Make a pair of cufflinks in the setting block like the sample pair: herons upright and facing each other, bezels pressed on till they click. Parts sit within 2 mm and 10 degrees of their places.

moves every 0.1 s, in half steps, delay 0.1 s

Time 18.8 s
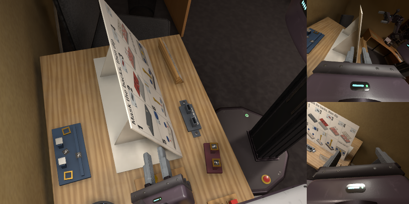C558 R523611444424541450436464568110e630619515 L513641303487522597584451523023e589593274

hold
L505496502500502500500
L503498501
L503498501500500500500
hold
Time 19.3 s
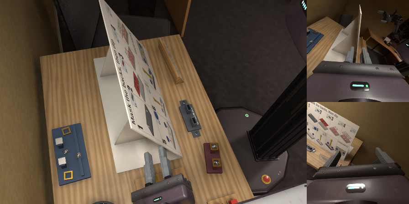C558 R523611444424541450436464568110e630619515 L513640303488522597584450522023e589593274

hold
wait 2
L496500523e500512500
L493500542e504522499
L495500541e507524495
L495498532e507518495
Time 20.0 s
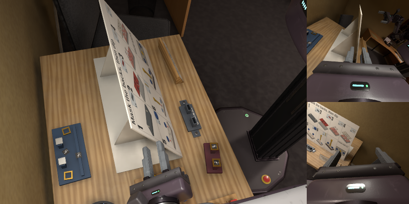C558 R523611444424541450436464568110e630619515 L512640308488522597584450522023e590595273

L496498527e506516498
L497498525e502514499
L497500525e501514497
L496498523e500512500
Le499506503
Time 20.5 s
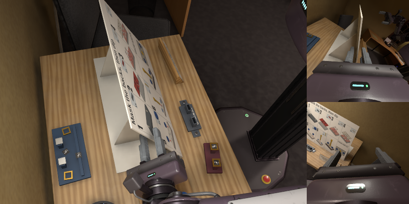C558 R523610444424541450436464568110e630619515 L510640315488522597584450522023e592600272

hold
hold
L503498503500500500496
L503498503
hold
L503498501500500500496
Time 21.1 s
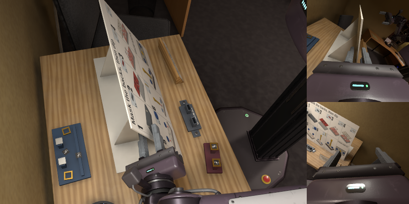C558 R523611444424541450436464568110e630619515 L510640317488522597584450522021e593601272

L503498501500500500496
L503498501500500500496
L503498501500500500496
L503498501500500500497
L503500503500500500497
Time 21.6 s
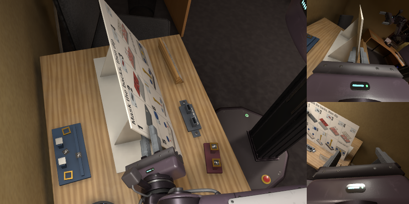C558 R523611444424541450436464568110e630619515 L510640317488522597584450522011e592600272

hold
L504498500500500500497
hold
hold
hold
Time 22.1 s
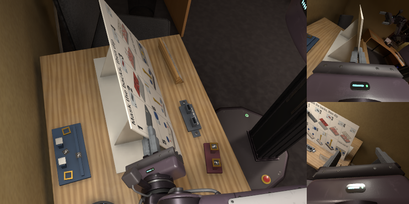C558 R523611444424541450436464568110e630619515 L510641317488523597584450522003e592601272

L502498506
L501498508
L502498510
L501498508
L502498506
hold
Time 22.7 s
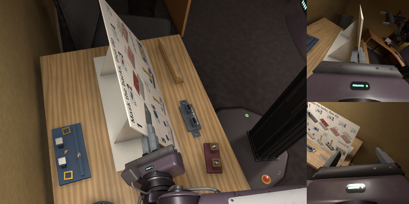C558 R523611444424541450436464568110e630619515 L509641318488523597584450522003e592601272

hold
hold
L500498515
L494498535
L488498556500500500506
L483498571
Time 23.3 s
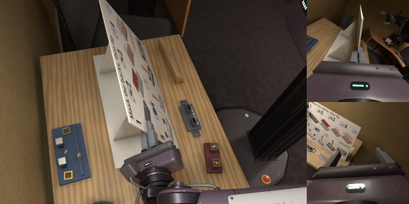C558 R523611444424541450436464568110e630619515 L509641321488523597584450522003e593603272

L481498578
L484498579
L484498579
L483496578
L483496576
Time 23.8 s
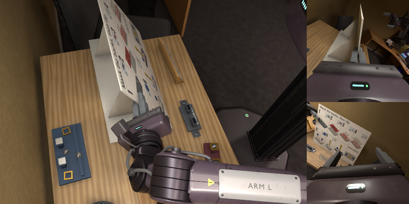C558 R523611444424541450436464568110e630619515 L503641342488523596584450523003e590611276

L483496576
L484498569
L489498558
L492496540
L497496525
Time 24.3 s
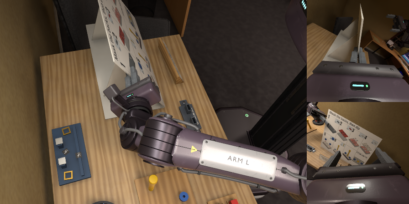C558 R523611444424541450436464568110e630619515 L498641361488524596584450523003e584616283

L499496509
hold
hold
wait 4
L503496497
hold
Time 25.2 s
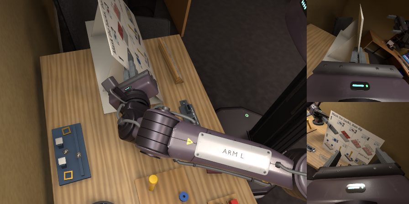C558 R523611444424541450436464568110e630619515 L497641364488524596584450523003e583616284

hold
L504498499
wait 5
L504496499503500501520
hold
hold
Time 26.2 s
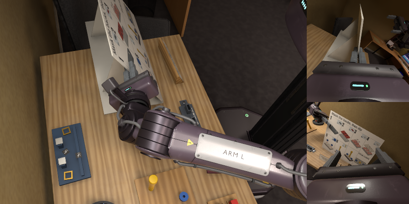C558 R523611444424541450436464568110e630619515 L497641364488523596584450523003e583616284

hold
hold
hold
hold
hold
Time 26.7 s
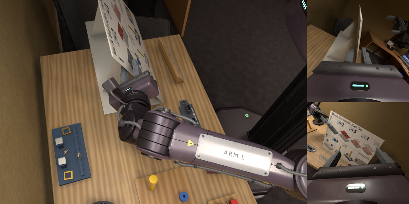C558 R523611444424541450436464568110e630619515 L497640364488522597584450522023e583616284

hold
L506500489
L509500475
L515498457
L517498444
L514504437
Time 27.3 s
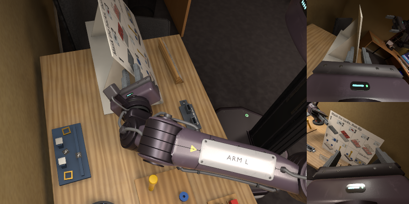C558 R523611445424541450436464568110e630619515 L498640359488522597584450522023e585615282

L508508439497498499500
L498514451490488497500e515500488
L490520463480476493500
L481526469470462490500
L472530468466452490500
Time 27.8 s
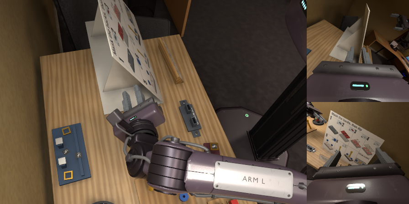C558 R523611444424541450436464568110e630619515 L498644344480530593580450534023e591614276

L466536464463442489500
L460540460461438489500
L457544457463434493500
L457544457464432495500
L461542455464434497500
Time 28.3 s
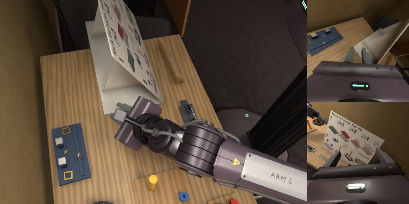C558 R523610444424541450436464568110e630619515 L488654334443560556543464583023e599616271

L463536456465436499500
L469532461468440502500
L475526465474448504500
L482522471480460504500
L485516478484468504500
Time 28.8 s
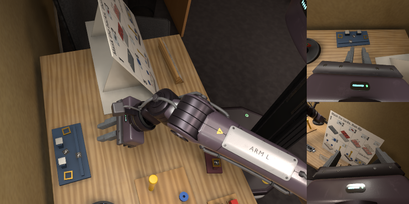C558 R523611444424541450436464568110e630619515 L479664323427568498489491599023e592620278

L492510486488478503500
L497504493493488503500
L500502494496494501500
hold
hold
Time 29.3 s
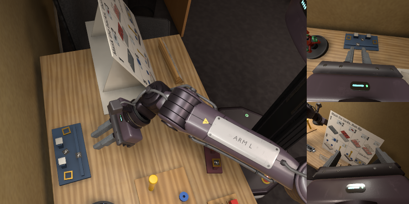C558 R523611445424541450436464568110e630619515 L476667319428566478471500596023e588622283

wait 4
L503498501
hold
hold
L502500499
hold
hold
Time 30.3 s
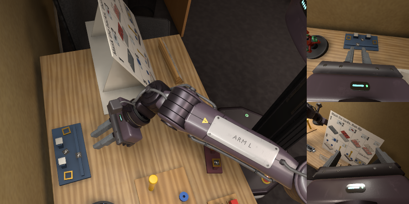C558 R523611444424541450436464568110e630619515 L476667319428566478471500596023e588622283

hold
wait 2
L491502493500500500510
L476506488
L455512479
L439518470499500503500
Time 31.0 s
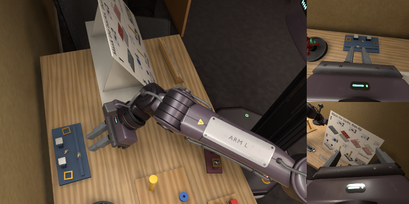C558 R523611444424541450436464568110e630619515 L472668318428566478471500596023e586622284

L432520469
L433520471
L443514475
L457510478
L473506485499500503500
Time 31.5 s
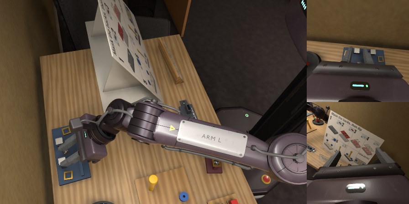C558 R523611444424541450436464568110e630619515 L454674310427565478471500596033e577620293

L486502491
L496500495
hold
hold
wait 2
L503512501502498499500
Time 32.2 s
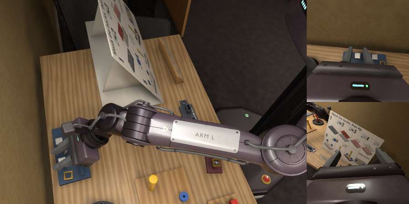C558 R523611444424541450436464568110e630619515 L451675309427564477471500596033e575619297

L503522501
L504524500
L504518499501500502500
L504514499
L504510499
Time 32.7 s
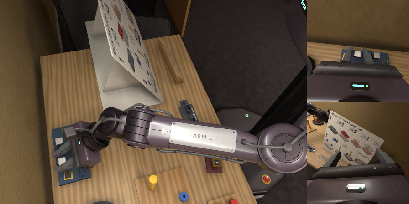C558 R523611444424541450436464568110e630619515 L451680309427564477470499595033e575621299

hold
L502500499
L502498499500500500494
hold
hold
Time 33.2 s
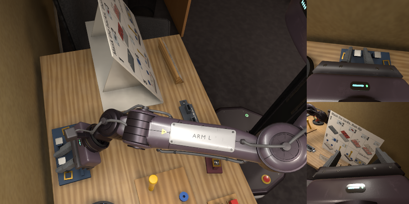C558 R523611445424541450436464568110e630619515 L451681309427564477470500595033e575621299

hold
L504498499500500500494
hold
hold
hold
L504498499500500500494
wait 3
L508496499
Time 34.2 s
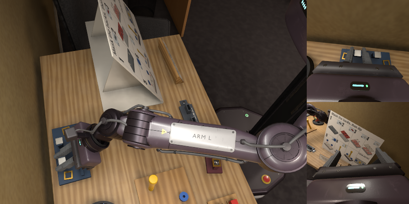C558 R523611445424541450436464568110e630619515 L451681309427564477470500595025e575621299

L515494500
L525494503
L535496508
L551496510
L562496514
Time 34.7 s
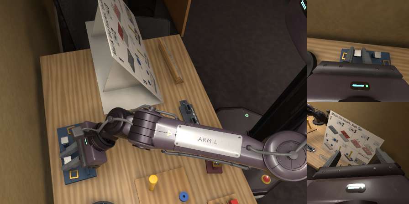C558 R523611444424541450436464568110e630619515 L456681310427564477470500595025e578622294

L566498515
L566498515
L568498514
L569498516
L567498517
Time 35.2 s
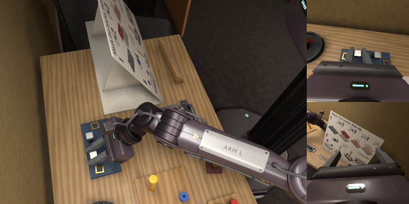C558 R523611444424541450436464568110e630619515 L473681314427564477470500595025e589624283

L566498515
L566498515
L566498515
L566500515
L566498515
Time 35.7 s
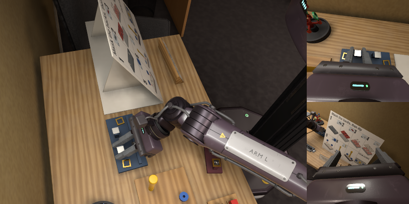C558 R523611444424541450436464568110e630619515 L491681318427564477470500595025e598623276

L566498515
L563498514
L551500510
L535498508
L522500506
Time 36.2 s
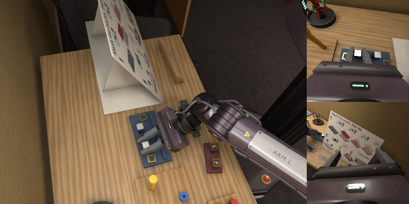C558 R523611444424541450436464568110e630619515 L508680322427564477470500595025e606622270

L514502503
hold
L504498500
hold
hold
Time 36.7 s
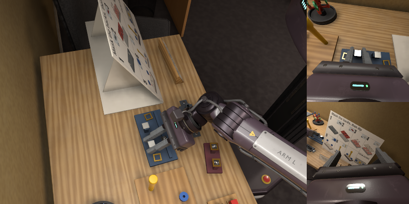C558 R523611444424541450436464568110e630619515 L511681323427564477470500595025e607622270

L502498499
hold
hold
hold
hold
L500498500
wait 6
L502500499500500500510
L502500499500500500506
L503498501
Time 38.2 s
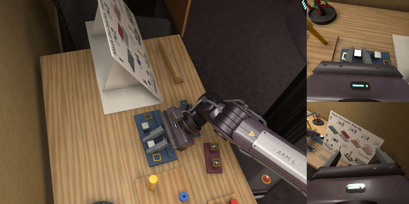C558 R523611444424541450436464568110e630619515 L510681323427564477470500595025e607622270

hold
hold
hold
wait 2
L502488499
L502476499500500500492
